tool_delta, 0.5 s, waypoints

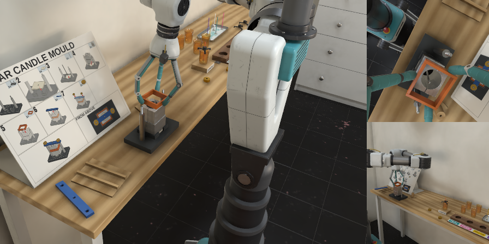R -45 579 905, -12 99 -3, -86 -9 51, 68, tips 0 -28 200, 40 24 200, -40 24 200. Base. Camera 718, 4 59 81, 100 -6 0

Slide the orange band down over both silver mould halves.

R498498509500500500485t500507498i489494498m511494498 B500500500
